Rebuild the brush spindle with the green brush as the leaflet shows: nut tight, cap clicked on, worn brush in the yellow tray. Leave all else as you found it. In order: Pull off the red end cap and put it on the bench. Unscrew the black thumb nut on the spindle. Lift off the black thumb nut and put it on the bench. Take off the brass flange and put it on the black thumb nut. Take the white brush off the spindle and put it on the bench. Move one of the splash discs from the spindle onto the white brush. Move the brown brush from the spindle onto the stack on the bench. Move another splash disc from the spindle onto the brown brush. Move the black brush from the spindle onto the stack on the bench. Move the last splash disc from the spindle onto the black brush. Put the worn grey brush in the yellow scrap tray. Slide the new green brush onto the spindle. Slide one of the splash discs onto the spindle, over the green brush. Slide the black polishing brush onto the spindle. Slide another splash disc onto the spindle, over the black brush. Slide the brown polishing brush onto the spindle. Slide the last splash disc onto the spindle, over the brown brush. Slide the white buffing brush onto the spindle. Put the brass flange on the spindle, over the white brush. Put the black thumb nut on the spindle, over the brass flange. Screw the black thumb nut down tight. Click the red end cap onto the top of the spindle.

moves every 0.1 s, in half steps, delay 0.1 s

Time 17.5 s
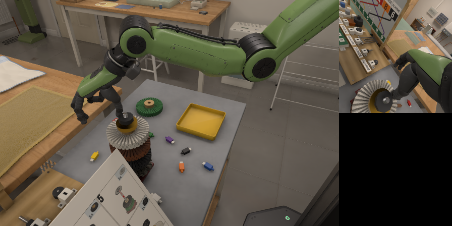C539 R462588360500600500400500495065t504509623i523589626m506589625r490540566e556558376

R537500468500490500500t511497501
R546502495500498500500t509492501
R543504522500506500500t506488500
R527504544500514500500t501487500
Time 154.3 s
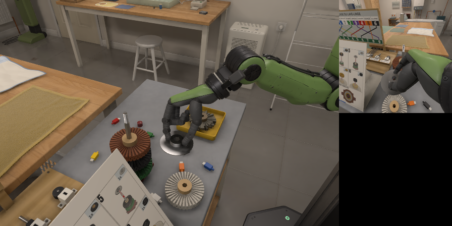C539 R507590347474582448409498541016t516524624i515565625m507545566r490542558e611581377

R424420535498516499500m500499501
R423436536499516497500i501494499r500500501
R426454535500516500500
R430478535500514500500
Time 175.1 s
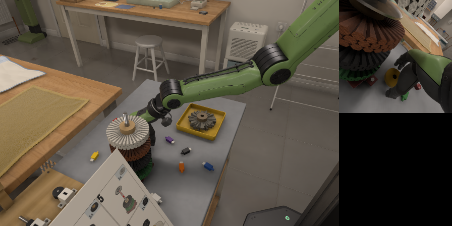C539 R479638387497600500401497515074t515504625i523594626m506590626r490540566e575570391

Rt500487499i500510499m500513499
hold
Rm500504500
hold
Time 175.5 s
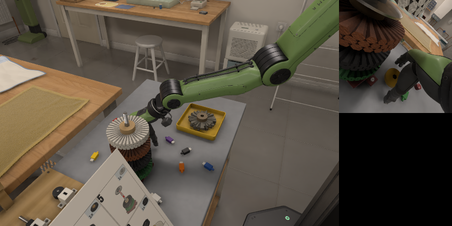C539 R479638387497600500401497515096t515491624i523603625m506603625r490540566e575570391

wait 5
R501500498t500508501i500494500m500495500
hold
Ri500495500m500495500
Rt500504500i500495500m500495500
Rt500504500i500494500m500495500
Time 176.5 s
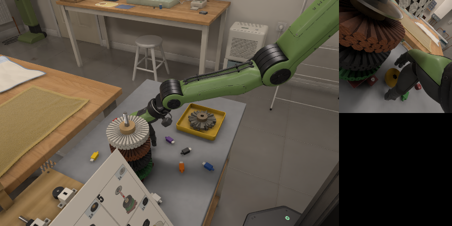C539 R479638387497600500401497515084t515498625i523597625m506598625r490540566e575570391

Rt500504500m500495500
Rt500504500i500495500m500495500
Rt500504500i500494500m500495500
Rt500504500m500495500
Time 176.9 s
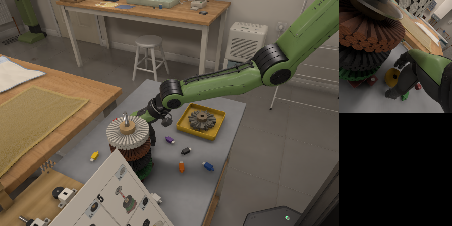C539 R479638387497600500401497515072t515503625i523590625m506591625r490540566e575570391

Rt500504500i500495500m500495500
Rt500504500i500495500m500495500
Rt500504500i500495500m500495500
Rt500504500i500495500m500495500
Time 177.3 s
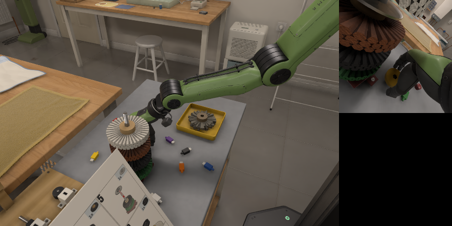C539 R479638387497600500401497515062t515507625i523584625m506586625r490540566e575570391

Rt500504500i501495500m500495500
Rt500504500i501495500m500495500
Rt500504500i500495500m500495500
Rt500504500i500499500m500495500
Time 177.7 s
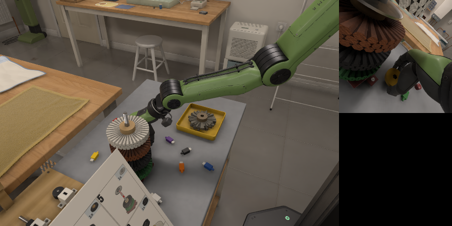C539 R479638387497600500401497515051t515512625i524577625m506579625r490540566e575570391

Rt500499500m500495500
Rt500502500i500499500m500499500
Rt500507499i499496499m500498499r500500499
Rt501512499i499494500m500497499r500500497
R500498500t501513499m500495499
